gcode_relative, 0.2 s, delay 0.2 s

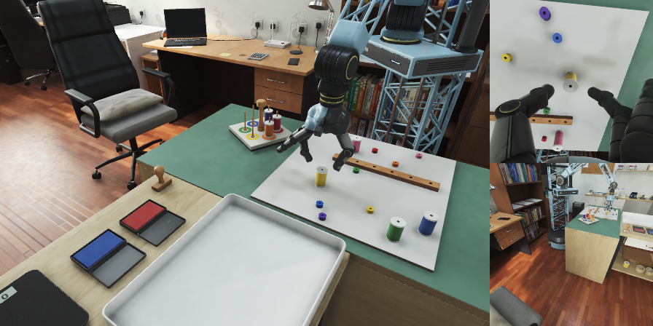R 615 487 882, -1 -1 -100, 69 -72 0, 62, tips 0 -44 176, 30 125 157, 0 41 178, -30 124 157. Base. Camera 1013 1183 1390, -19 -81 -56, -97 24 -2

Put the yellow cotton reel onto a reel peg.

G91 G1 X0.0 Y0.0 Z0.0 A0.0 B0.0 C0.0 S63.2
